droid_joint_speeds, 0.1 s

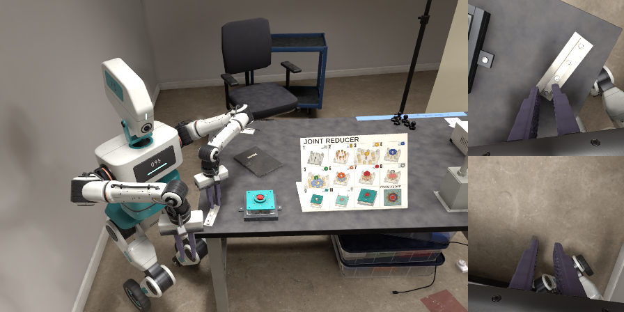R joints 127 21 -122 60 128 -94 74, 555 -195 120, 0 0 -100, -69 -73 0, 25. L joints 115 30 -98 110 112 -88 59, 384 89 27, 0 0 -100, -32 -95 0, 20. Torso joints 209. Base. Camera 1173 -584 990, -57 59 -57, 74 67 -6

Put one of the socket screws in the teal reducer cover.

[0.00, 0.00, 0.00, 0.00, 0.00, 0.00, 0.00, 0.81, 0.00, 0.00, 0.00, 0.00, 0.00, 0.00, 0.00, 1.00, 0.000, 0.000, 0.000, 0.00]
